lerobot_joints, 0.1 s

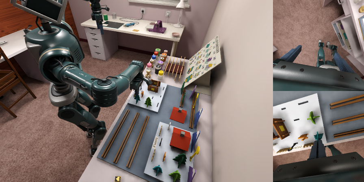R joints 106 65 -117 114 -89 75 93, 409 -303 979, 1 0 -100, -72 -70 -1, 2. L joints -19 129 42 120 130 -86 49, 338 244 1201, 0 0 -100, 0 -100 0, 110. Torso joints 453. Base. Camera 162 -849 1601, 29 64 -71, 91 -40 0
{"right_j1.pos": 106.3, "right_j2.pos": 64.9, "right_j3.pos": -117.4, "right_j4.pos": 113.6, "right_j5.pos": -89.0, "right_j6.pos": 75.5, "right_j7.pos": 92.7, "right_grip.pos": 2, "left_j1.pos": -18.6, "left_j2.pos": 129.3, "left_j3.pos": 42.2, "left_j4.pos": 119.8, "left_j5.pos": 130.5, "left_j6.pos": -85.6, "left_j7.pos": 49.2, "left_grip.pos": 100, "t1.pos": 452.5, "forward.pos": 0.0, "left.pos": 0.0, "turn_left.pos": 0.0}

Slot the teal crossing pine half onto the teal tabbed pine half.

{"right_j1.pos": 105.5, "right_j2.pos": 64.9, "right_j3.pos": -117.7, "right_j4.pos": 113.5, "right_j5.pos": -89.6, "right_j6.pos": 74.7, "right_j7.pos": 92.6, "right_grip.pos": 0, "left_j1.pos": -18.7, "left_j2.pos": 129.4, "left_j3.pos": 42.2, "left_j4.pos": 119.7, "left_j5.pos": 130.5, "left_j6.pos": -85.6, "left_j7.pos": 49.1, "left_grip.pos": 100, "t1.pos": 452.3, "forward.pos": -0.1, "left.pos": -0.1, "turn_left.pos": 0.0}
